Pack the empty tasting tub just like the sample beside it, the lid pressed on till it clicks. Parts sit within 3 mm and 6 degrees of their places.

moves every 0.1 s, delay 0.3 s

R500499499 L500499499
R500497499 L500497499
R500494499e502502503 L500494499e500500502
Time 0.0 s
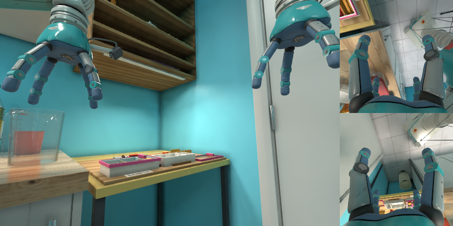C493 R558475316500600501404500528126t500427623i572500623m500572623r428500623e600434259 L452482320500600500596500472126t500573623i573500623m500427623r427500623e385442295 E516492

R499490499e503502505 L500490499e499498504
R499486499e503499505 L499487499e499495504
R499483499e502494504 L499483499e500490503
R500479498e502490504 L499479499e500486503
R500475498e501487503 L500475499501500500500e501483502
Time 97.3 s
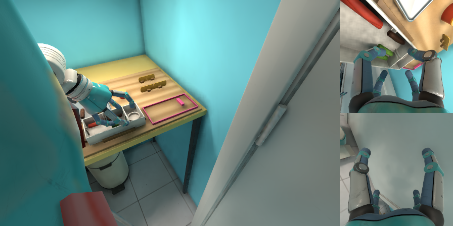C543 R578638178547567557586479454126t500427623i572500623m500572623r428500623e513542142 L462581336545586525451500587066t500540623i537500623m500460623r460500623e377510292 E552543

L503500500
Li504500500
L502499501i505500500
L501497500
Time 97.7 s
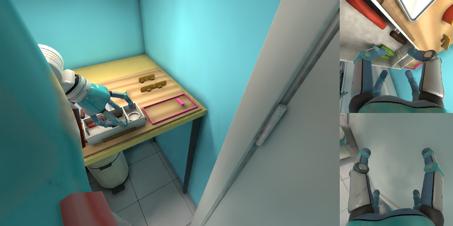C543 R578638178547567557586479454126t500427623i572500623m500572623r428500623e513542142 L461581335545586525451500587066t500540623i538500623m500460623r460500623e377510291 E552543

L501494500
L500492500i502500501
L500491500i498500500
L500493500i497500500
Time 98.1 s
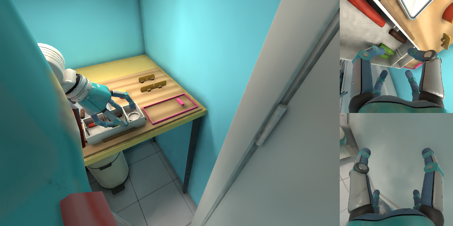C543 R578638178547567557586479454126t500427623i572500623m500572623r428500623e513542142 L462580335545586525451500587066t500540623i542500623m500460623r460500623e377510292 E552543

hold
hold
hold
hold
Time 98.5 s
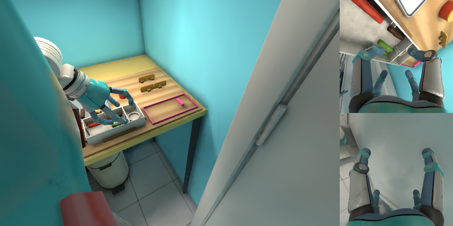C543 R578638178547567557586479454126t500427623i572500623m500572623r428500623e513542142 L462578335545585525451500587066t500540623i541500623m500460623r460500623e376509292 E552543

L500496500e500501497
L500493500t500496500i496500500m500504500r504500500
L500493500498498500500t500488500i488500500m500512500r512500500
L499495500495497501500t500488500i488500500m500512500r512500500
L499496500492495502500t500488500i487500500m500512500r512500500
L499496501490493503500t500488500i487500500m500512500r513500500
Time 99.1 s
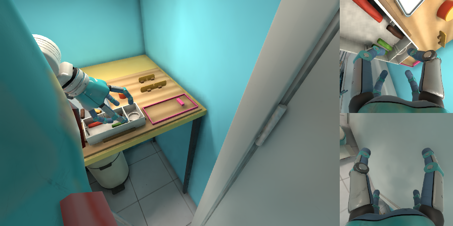C543 R578638178547567557586479454126t500427623i572500623m500572623r428500623e513542142 L462576335545586525451500587062t500538623i539500623m500462623r462500623e376509291 E552543

L498497500489492504500t500488500i487500500m500512500r513500500
L498498500489492504500t500488500i487500500m500513500r513500500
L497499500489492504500t500497499i494500498m500505498r505500498
L498499501489492505500t500490495i484500492m500515492r515500492
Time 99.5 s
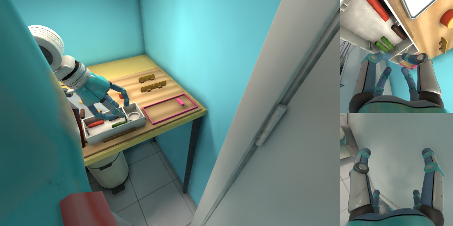C543 R578638178547567557586479454126t500427623i572500623m500572623r428500623e513542142 L461575335540590518443509582032t500522623i523500624m500476624r477500624e376508295 E552543

L498500500489491505500t500498500i497500499m500503499r503500499
L498501500489491505500t500491497i488500495m500512495r512500495
L498502500489491505500t500487493i482500489m500518489r518500489e508507510
L498502500489492506500t500501502i503500503m500497503r497500503
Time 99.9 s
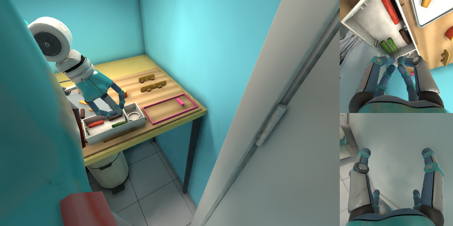C543 R578638178547567557586479454126t500427623i572500623m500572623r428500623e513542142 L460575335533594508433517572008t500511621i510500620m500489620r490500620e378508300 E552543

L498502500490492506500t500502501i502500502m500498502r497500502
L498503500490491506500t500501500m500499501r498500501
L498504500490491506500t500502501i503500502m500498502r497500502
L498504500491491507500
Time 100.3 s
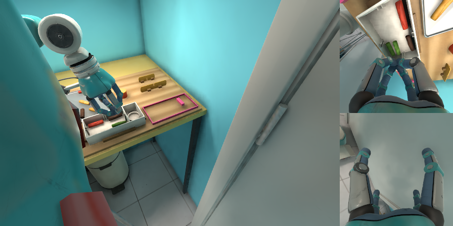C543 R578638178547567557586479454126t500427623i572500623m500572623r428500623e513542142 L458576335524597496423522559004t500509622i508500621m500491621r492500621e381510305 E552543

L497505500491491507500
L497506500491491507500
L498506500493493506500
L498506500495495505500
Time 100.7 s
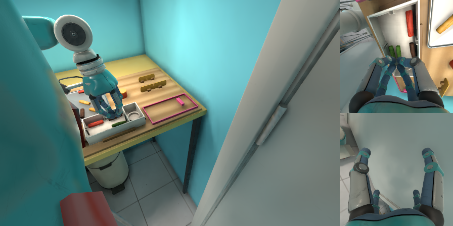C543 R578638178547567557586479454126t500427623i572500623m500572623r428500623e513542142 L457578334516598485413521545009t500511623i510500623m500489623r489500623e385512309 E552543

L498505500497497503500
L499503500
L499503499
L499503499
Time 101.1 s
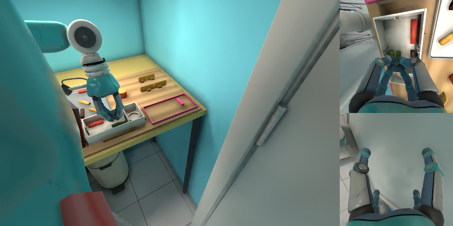C543 R578638178547567557586479454126t500427623i572500623m500572623r428500623e513542142 L456581334510597477408518535010t500512623i511500623m500488623r489500623e388515312 E552543

L500502500
hold
hold
hold
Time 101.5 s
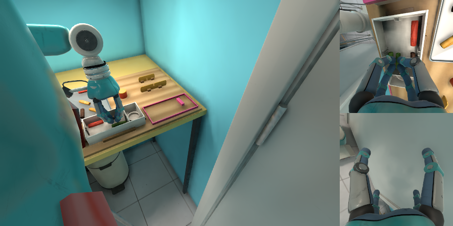C543 R578638178547567557586479454126t500427623i572500623m500572623r428500623e513542142 L456583334510597477408518534010t500512623i511500623m500488623r489500623e389515312 E552543

L499504500e502504496
L499509500500501500500
L500509500
L500506500
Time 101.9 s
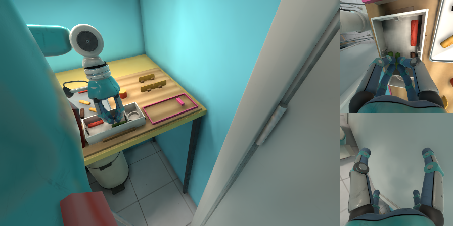C543 R578638178547567557586479454126t500427623i572500623m500572623r428500623e513542142 L456583334510597477408518534010t500512623i511500623m500488623r489500623e389516312 E552543

hold
L500503499
hold
L499502499500499501500
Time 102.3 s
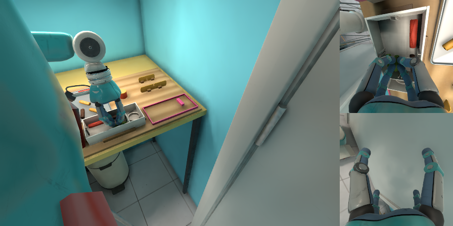C543 R578638178547567557586479454126t500427623i572500623m500572623r428500623e513542143 L456586334510597477408518535010t500512623i511500623m500488623r489500623e390517311 E552543

L499502499500497501500
L498502498500495500500t500499500i500500499m500501499
L498502497500493500500
L498502497500493500500
L498502497
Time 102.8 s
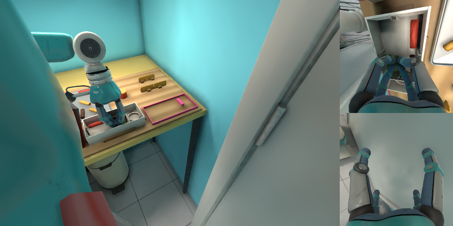C543 R578638178547567557586479454126t500427623i572500623m500572623r428500623e513542143 L456587334510597477407517534010t500512623i511500623m500488623r489500623e390518311 E552543

hold
Li500500501
Lm500502500
Lr501500500
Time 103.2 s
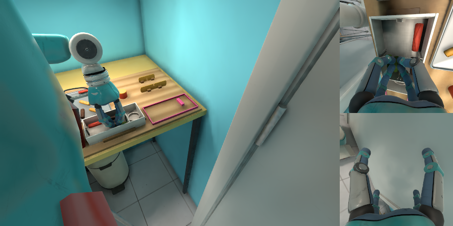C543 R578638178547567557586479454126t500427623i572500623m500572623r428500623e513542143 L455587333512597478405518526010t500511623i511500622m500488623r488500623e389518309 E552543

hold
Lm500503500
Lm500503499
hold
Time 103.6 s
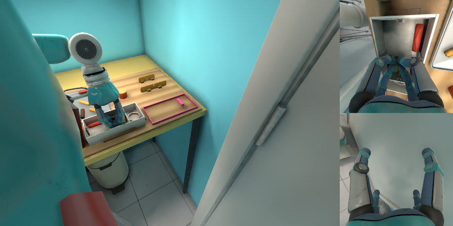C543 R578638178547567557586479454126t500427623i572500623m500572623r428500623e513542143 L455587333512597478405518526010t500511623i511500623m500488623r488500623e389518308 E552543

hold
Lt500499499
L499501498
L499500498i501500500
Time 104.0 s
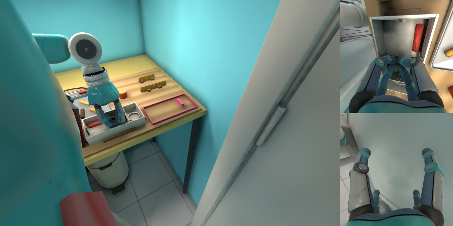C543 R578638178547567557586479454126t500427623i572500623m500572623r428500623e513542143 L455587333512597478405518526010t500511623i511500623m500488624r488500623e389518308 E552543

L499499499
L499497499m500503499r502500499
L499494499t500501500
L500491499t500505501i504500500m500497500r497500500
L500490500t500510500i509500500m500489500r490500500
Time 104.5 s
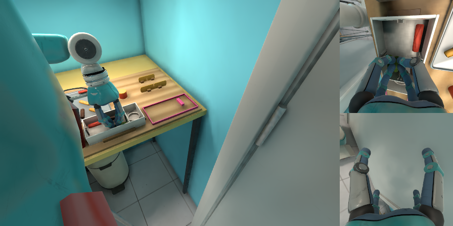C543 R578638178547567557586479454126t500427623i572500623m500572623r428500623e513542142 L455586333512597478405518526009t500511623i512500623m500488623r488500624e389518308 E552543

L500490500t500509500r490500500
L500492500
L500495500
hold
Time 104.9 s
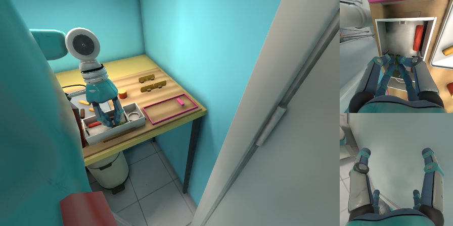C543 R578638178547567557586479454126t500427623i572500623m500572623r428500623e513542142 L455584333512597478405518526015t500515623i515500623m500487623r486500623e388517309 E552543

Lm500499500
hold
hold
hold
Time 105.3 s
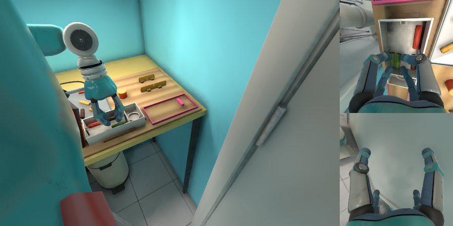C543 R578638178547567557586479454126t500427623i572500623m500572623r428500623e513542142 L455582333512597478405518526028t500521623i521500623m500479623r479500623e387516309 E552543

L495494505500488501500
L489488511500475502500
L483486516500463502500e491502479
L479487521500454501500e492506473
L476489523499448499500e494508470
L475490524497446498500e497509471
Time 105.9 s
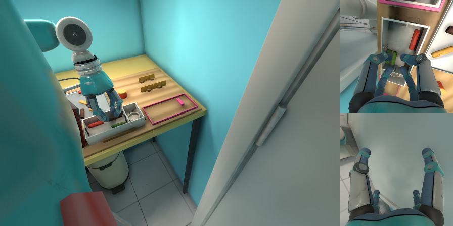C543 R578638178547567557586479454126t500427623i572500623m500572623r428500623e513542142 L452579336515597482401516502028t500521623i521500623m500479623r479500623e386515307 E552543

L475492525495446496500e502511474
L475495525494446495500e506513477
L475497524493447493500e509515480
L475498524492447491500e512516483
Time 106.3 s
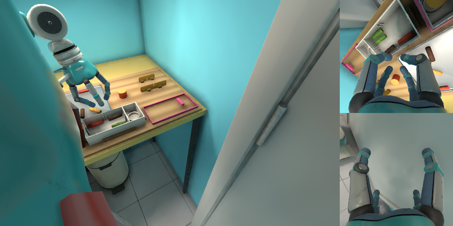C543 R578638178547567557586479454126t500427623i572500623m500572623r428500623e513542142 L442574346525597495428515432028t500521623i521500623m500479623r479500623e383518295 E552543

L475500524491448489500e514517487
L476501525489448487500
L476503525488449485500
L475505524487450484500
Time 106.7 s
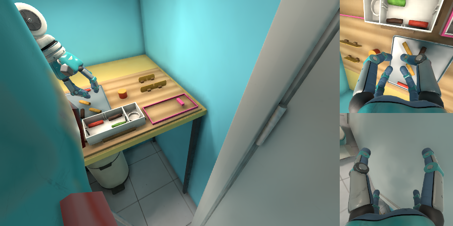C543 R578638178547567557586479454126t500427623i572500623m500572623r428500623e513542142 L432574357535593508499509400028t500521623i521500623m500479623r479500623e387524286 E552543

L475507524485450482500
L476508525485453481500
L478511523488464485500
L480512520492477490500
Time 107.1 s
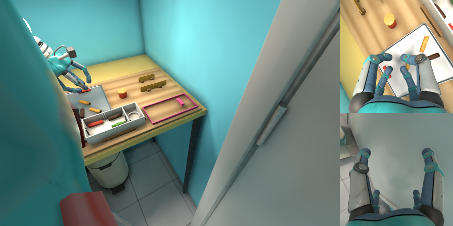C543 R578638178547567557586479454126t500427623i572500623m500572623r428500623e513542142 L421575368543588521567485427028t500521623i521500623m500479623r479500623e394531284 E552543

L485510515497489495500
L490508510
L495505505
L498502502500500501500
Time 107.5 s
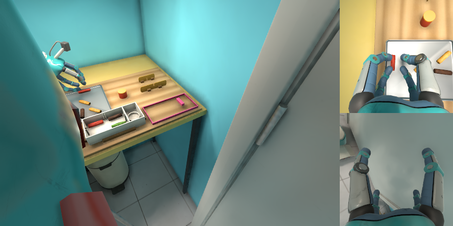C543 R578638178547567557586479454126t500427623i572500623m500572623r428500623e513542142 L413580377548583530587461469028t500521623i521500623m500479623r479500623e399534290 E552543

L500500501
hold
hold
hold
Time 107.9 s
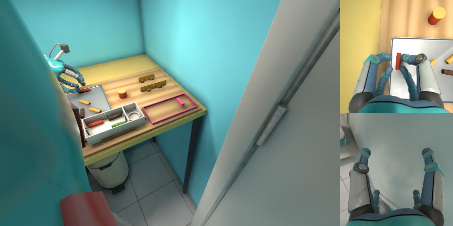C543 R578638178547567557586479454126t500427623i572500623m500572623r428500623e513542142 L411583379548583530587461470028t500521623i521500623m500479623r479500623e399533293 E552543

L502501497505505503500
L503503494510508505500
L502505495508506504500
L500506498
L500507500
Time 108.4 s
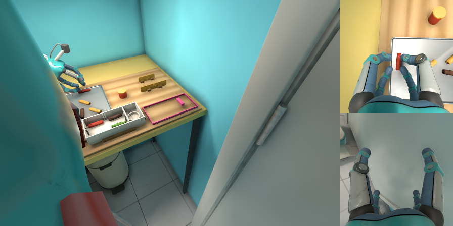C543 R578638178547567557586479454126t500427623i572500623m500572623r428500623e513542142 L411583379547583531587463467028t500521623i521500623m500479623r479500623e399534292 E552543

L500507500
L500504500
L500501500
hold
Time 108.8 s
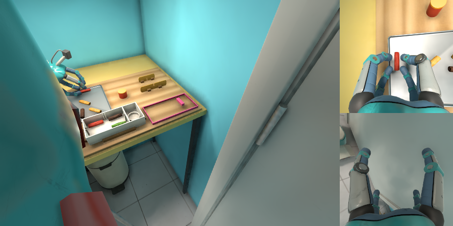C543 R578638178547567557586479454126t500427623i572500623m500572623r428500623e513542142 L412586377546582534586468460028t500521623i521500623m500479623r479500623e400535289 E552543

Lt500496501i495500500m500503501r503500501
Lm500504501r503500501
Lt500495500i495500500m500505500r504500501
Lt500498499i497500499m500503499r503500499
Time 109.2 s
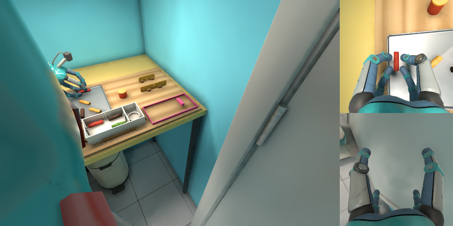C543 R578638178547567557586479454126t500427623i572500623m500572623r428500623e513542142 L412587377546582534586468460028t500521623i521500623m500479623r480500622e401535289 E552543

Lt500495497i493500496m500508496r507500496
Li493500496m500508496r508500496
Lt500496498
hold
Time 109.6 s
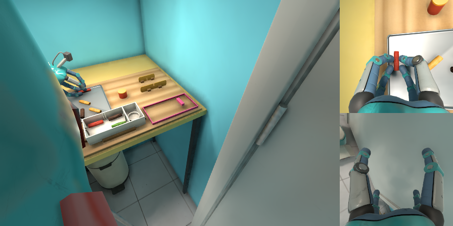C543 R578638178547567557586479454126t500427623i572500623m500572623r428500623e513542142 L412587378546582534586468460020t500516623i516500623m500482624r483500623e401535289 E552543

Li499500500
hold
hold
L500493500
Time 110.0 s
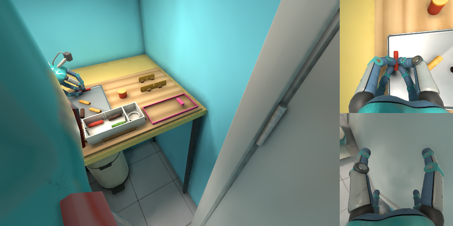C543 R578638178547567557586479454126t500427623i572500623m500572623r428500623e513542142 L412587378546582534586468460015t500512621i509500620m500484623r486500622e401535289 E552543

L501486498500500501500
L507478490500501505500
L515473479498501509500
L524470468497500514500e498501471
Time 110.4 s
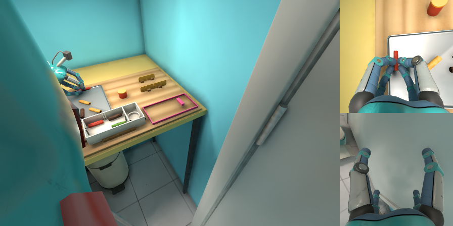C543 R578638178547567557586479454126t500427623i572500623m500572623r428500623e513542142 L412585378546582534586468460014t500511620i509500620m500484622r486500622e401535289 E552543

L531472459497500518500e501502469
L535478454497500520500e504502471
L535486453497500521500e508503476
L535496453497499522500
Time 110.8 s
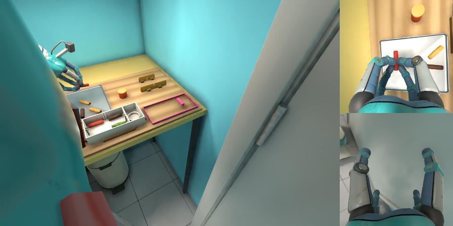C543 R578638178547567557586479454126t500427623i572500623m500572623r428500623e513542142 L419575367532589532590482460014t500511620i509500620m500484622r486500622e399535281 E552543

L535503453497499521500
L532511457498498519500
L528517461499498516500
L521519471499499510500e513503484
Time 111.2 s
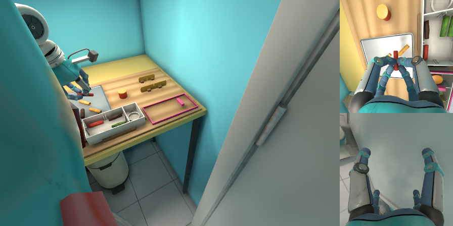C543 R578638178547567557586479454126t500427623i572500623m500572623r428500623e513542142 L433571347502596528592510461014t500511620i509500620m500484622r486500622e402536269 E552543

L513517481e505500487
L506512491
L502506497
hold
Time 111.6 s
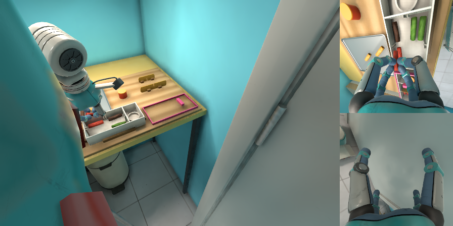C543 R578638178547567557586479454126t500427623i572500623m500572623r428500623e513542142 L443577332483595527589526463014t500511620i509500620m500484622r486500622e410539262 E552543

hold
hold
L500503500497502500500
L501507500495503500500
L501507500
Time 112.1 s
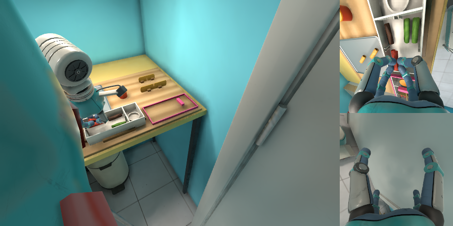C543 R578638178547567557586479454126t500427623i572500623m500572623r428500623e513542142 L444580331483595526589526463014t500511620i509500620m500484622r486500622e411539259 E552543

L501506500
L500503499
L500501500t500501500r504500498
L500500500t500503501i503500501m500504498r502500499
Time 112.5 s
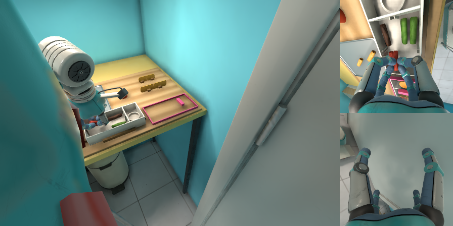C543 R578638178547567557586479454126t500427623i572500623m500572623r428500623e513542142 L444582331484596523588524459014t500511620i509500620m500484622r486500622e411539261 E552543

Lt500507502i508500503m500499500r497500501
Lt500508502i511500503m500495500r493500501
Lt500507502m500495501
Li506500501r495500501
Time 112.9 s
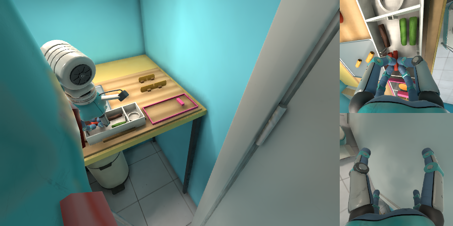C543 R578638178547567557586479454126t500427623i572500623m500572623r428500623e513542142 L444584331484596523588524459015t500512621i510500620m500484622r486500622e411539261 E552543

hold
hold
Lr499500500
hold
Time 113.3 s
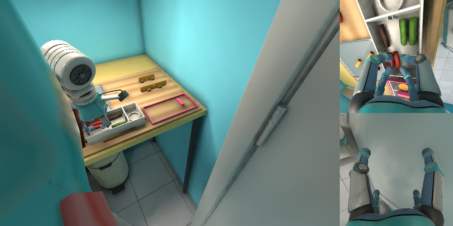C543 R578638178547567557586479454126t500427623i572500623m500572623r428500623e513542142 L444584330484596523588524459028t500521623i520500623m500479623r480500623e411539260 E552543

hold
L500496500
L500493500t500504500i504500500m500496500r495500501
L500492501500496500500t500512500i512500500m500488500r487500500
L499492501500491500500t500518500i518500500m500482500r482500500
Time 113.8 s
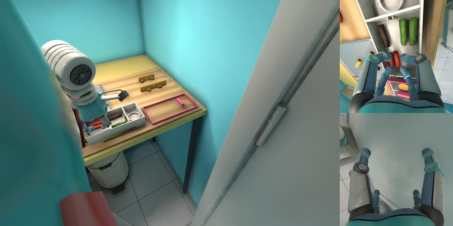C543 R578638178547567557586479454126t500427623i572500623m500572623r428500623e513542142 L444584330484596523588524459029t500521623i521500623m500479623r479500623e411539260 E552543

L499492501499487502500
L499492502499483503500
L500494502499481504500
L499494502499480506500e521509513
